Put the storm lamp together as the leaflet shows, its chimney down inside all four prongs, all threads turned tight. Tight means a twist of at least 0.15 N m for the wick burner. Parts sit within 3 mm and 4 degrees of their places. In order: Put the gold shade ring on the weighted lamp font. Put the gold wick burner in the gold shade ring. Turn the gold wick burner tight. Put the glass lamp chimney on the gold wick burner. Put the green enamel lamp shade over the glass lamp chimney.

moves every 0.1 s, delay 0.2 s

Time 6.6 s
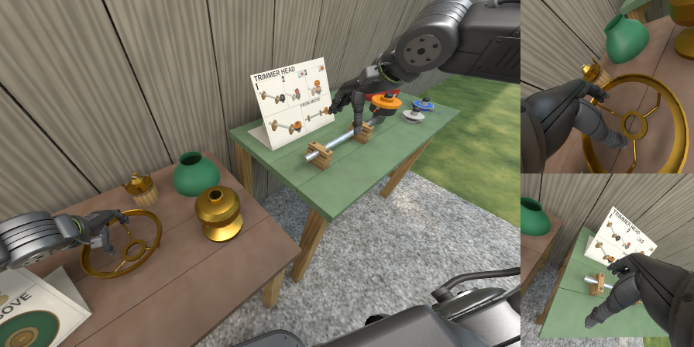C545 R549562354500600500472500596080t513490603i518589604m503590605r489590602l476588586e609520278 L406625313500600500513500401074t513504604i520418606m505417605r492467556l482467550e371556229

L501539499
L501531499
L501523499
L500516499
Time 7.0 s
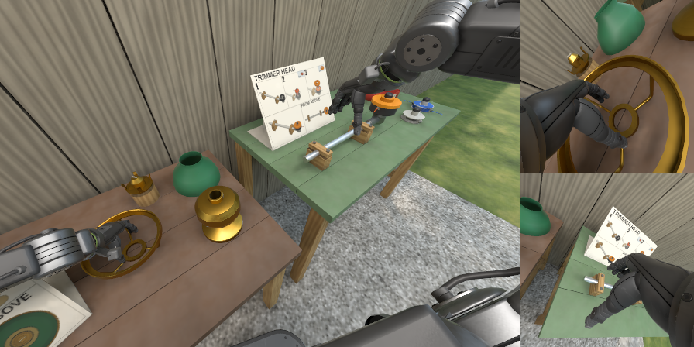C545 R549562354500600500472500596080t513490603i518589604m503590605r489590602l476588586e609520278 L406639313499600501513501401074t513504604i520418606m505417605r492467556l482467550e372561234

L500511499
hold
hold
hold
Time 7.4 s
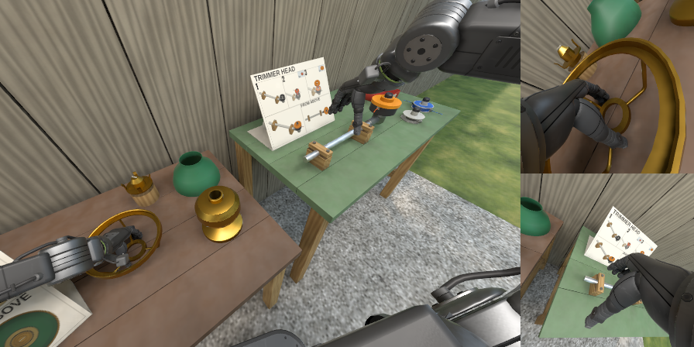C545 R549562354500600500472500596080t513490603i518589604m503590605r489590602l476588586e609520278 L406644313499600501513501401074t513504604i520418606m505417605r492467556l482467550e372563235

hold
Lt500494500i500505500m500506500
Lt500488500i500510500m500512500
Lt500487500i500511499m500513500
Lt500486501i500510500m500512501
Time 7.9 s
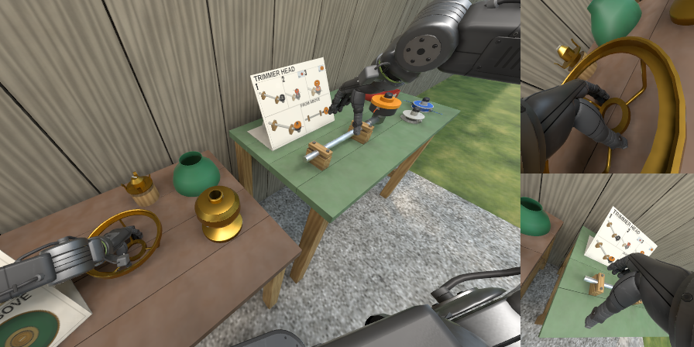C545 R549562354500600500472500596080t513490603i518589604m503590605r489590602l476588586e609520278 L406644313499600501513502401069t513503604i520422606m505421605r492467556l482467550e372563235

Li500502500m500502500r500500499
Lt501479500i500505501m500506500r500500497l500500498
Lt502469497i499510500m500511498l501500498
Lt502470497i499511500
L500498500t502470496i499513499m500513498r500500498l501499498
